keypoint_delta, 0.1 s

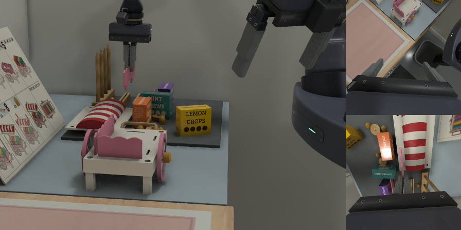R -115 291 1499, -3 100 1, -99 -3 10, 3. L 141 129 719, -25 89 39, 85 0 53, 110. Base. Camera 444, 1 28 96, 100 -2 0

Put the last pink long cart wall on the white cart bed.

R510495448495499499504500499 L500500500 B500500500
